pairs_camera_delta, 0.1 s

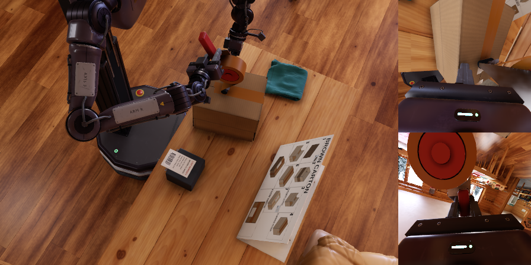R 52 -272 1477, 35 -73 59, -88 -3 48, 22. L 124 -248 1671, -16 86 49, -20 46 -87, 0. Base. Camera 1624, 0 -42 -91

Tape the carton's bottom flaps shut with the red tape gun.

R: position x=-3 y=+1 z=+4 rotation rx=-0.2 ry=-0.8 rz=+0.4 grip=-10 | L: position x=+0 y=+2 z=+5 rotation rx=+0.6 ry=-0.1 rz=-0.2 grip=+4 | base forward=+0 left=+0 turn_left=+0.0
